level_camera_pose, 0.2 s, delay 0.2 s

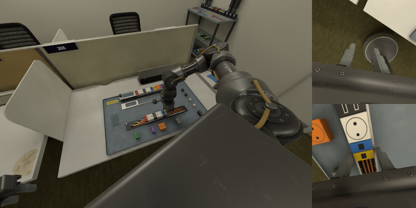R 75 642 415, 0 100 0, -34 0 94, 56. L -465 480 -31, 0 100 0, 81 0 59, 42. Base. Head -36 53. Camera 687, 0 80 60, 100 0 0
R519660354500600500466500594056 L384620242500600500581500559042 B500500500 E500500

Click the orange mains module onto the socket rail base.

R518653352500600500466500594060
